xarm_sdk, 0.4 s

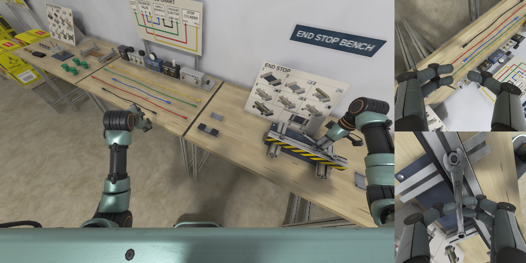R 473 -562 970, -5 7 -100, -57 82 8, 7, tips 0 -14 130, 12 10 131, -12 10 131. L 593 250 1037, 70 2 -72, 62 50 61, 23, tips 0 21 130, 12 -19 131, -12 -19 130. Base. Head 0 54. Camera 127 -1 1572, 58 0 -81, 0 -100 0
right.set_servo_cartesian([472.9, -561.5, 970.2, 175.2, 0.2, -145.0])
right.set_gripper_position(49)
right.move_thumb(0.0, -14.1, 129.8)
right.move_index(11.5, 10.4, 130.6)
right.move_middle(-11.5, 10.1, 130.8)
left.set_servo_cartesian([592.6, 249.6, 1037.0, 139.7, 19.6, 113.3])
left.set_gripper_position(152)
left.move_thumb(0.0, 20.5, 129.6)
left.move_index(11.5, -19.1, 130.7)
left.move_middle(-11.5, -19.1, 130.3)
base.move(0.0, 0.0, 0.0)
head.move(-0.1, 54.3)

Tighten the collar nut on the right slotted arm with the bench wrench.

right.set_servo_cartesian([479.6, -575.5, 970.1, 175.0, 0.2, -157.1])
right.set_gripper_position(0)
right.move_thumb(0.0, -4.5, 123.8)
right.move_index(11.5, 1.4, 124.7)
right.move_middle(-11.5, 0.4, 124.9)
left.set_servo_cartesian([592.2, 249.1, 1037.4, 139.7, 19.6, 113.3])
left.move_thumb(0.0, 20.9, 129.6)
left.move_index(11.5, -19.2, 130.6)
left.move_middle(-11.5, -19.2, 130.2)
head.move(-0.2, 54.3)
